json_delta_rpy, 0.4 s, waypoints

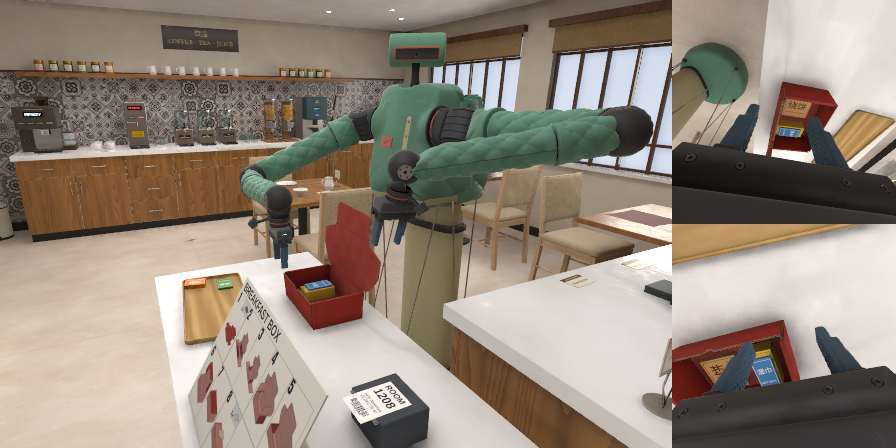R 687 -5 978, 0 -1 -100, -29 -96 1, 75. L 583 366 1125, 3 -22 -97, 96 -26 9, 60. Base. Camera 1375 1090 1499, -62 -73 -29, -76 65 0

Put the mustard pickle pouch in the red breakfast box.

{"right": {"position": {"x": 49.4, "y": -81.0, "z": -20.0}, "rotation": {"roll": 0.0, "pitch": -0.3, "yaw": 2.3}, "grip": 0.76}, "left": {"position": {"x": -0.5, "y": 0.8, "z": -0.8}}}
